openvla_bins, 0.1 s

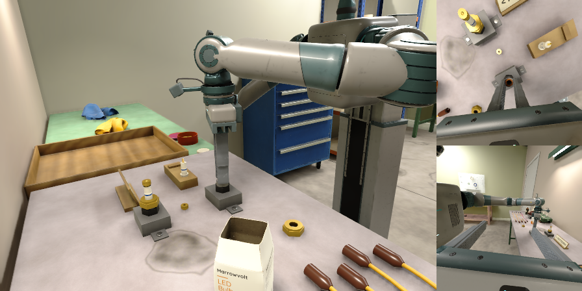R 39 -320 1058, 41 37 -83, -91 25 -34, 128. L 9 67 635, 5 94 33, -13 -32 94, 21. Camera 333, -5 -94 -32

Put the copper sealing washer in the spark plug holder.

128 128 128 128 128 128 255 128 128 128 128 128 128 71
